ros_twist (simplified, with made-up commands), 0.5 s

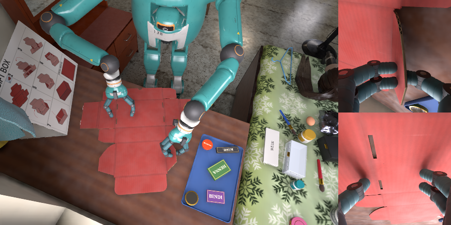R 526 -191 22, 42 12 -90, -16 98 6, 76, tips 0 -47 145, 12 46 146, -12 46 146. L 715 37 32, 41 -29 -87, -9 93 -35, 1, tips 0 15 129, 12 -5 130, -12 -2 129. Base. Camera 966 -8 796, -51 4 -86, -3 100 6

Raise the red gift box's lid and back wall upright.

right_twist: {linear: {x: 0.000, y: 0.000, z: 0.000}, angular: {x: 0.00, y: 0.00, z: 0.00}}
right_gripper: {position: 0.079}
right_thumb: {thumb_x: 0.000, thumb_y: 0.000, thumb_z: 0.000}
right_index: {index_x: 0.000, index_y: 0.003, index_z: -0.001}
right_middle: {middle_x: 0.000, middle_y: 0.000, middle_z: 0.000}
left_twist: {linear: {x: -0.013, y: 0.000, z: 0.039}, angular: {x: -0.02, y: -0.21, z: -0.02}}
left_gripper: {position: 0.000}
left_thumb: {thumb_x: 0.000, thumb_y: 0.000, thumb_z: 0.000}
left_index: {index_x: 0.000, index_y: 0.000, index_z: 0.000}
left_middle: {middle_x: 0.000, middle_y: 0.000, middle_z: 0.000}
cmd_vel: {linear: {x: 0.000, y: 0.000}, angular: {z: 0.000}}
